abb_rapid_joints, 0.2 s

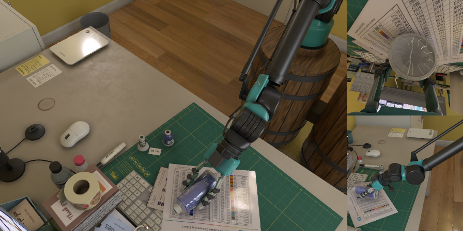R joints -101 53 127 -17 44 24, 85 905 46, 7 74 -67, -100 10 0, 56. Camera -102 1187 834, 43 -45 -78, -73 -69 0
MoveAbsJ [-100.8,52.8,127.5,-17.3,44.3,23.8], vmax, fine, tool0;
g_MoveTo 55.8;

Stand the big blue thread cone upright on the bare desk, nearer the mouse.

MoveAbsJ [-100.8,50.0,125.7,-17.3,44.3,23.9], vmax, fine, tool0;
g_MoveTo 53.2;
